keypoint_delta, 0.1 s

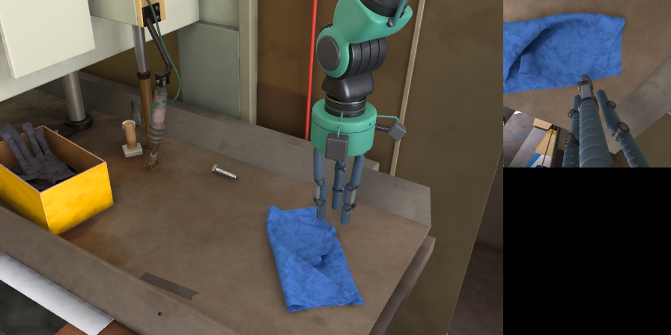R 146 562 740, 0 100 0, -69 0 72, 33. Camera 610, 0 54 84, 100 0 0

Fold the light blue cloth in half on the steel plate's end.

R502503499500501500500500500
